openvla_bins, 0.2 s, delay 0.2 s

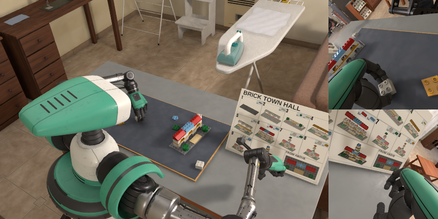R 415 261 1271, 8 76 65, 88 -36 32, 19, tips 17 23 106, 17 70 108, 6 43 74, -10 40 66, -21 39 60. L -137 40 1702, 7 76 64, -49 -53 69, 26, tips 15 -26 124, 24 -68 125, 6 -68 125, -10 -40 61, -21 -39 55. Base. Camera 1148, -8 -76 -64

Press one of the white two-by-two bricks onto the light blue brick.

128 128 128 128 128 128 50 128 128 128 128 128 128 128 128 128 128 128 128 128 128 128 151 127 110 125 93 99 31 128 128 128 128 128 128 128 128 128 128 128 128 128 128 127 128 128 128
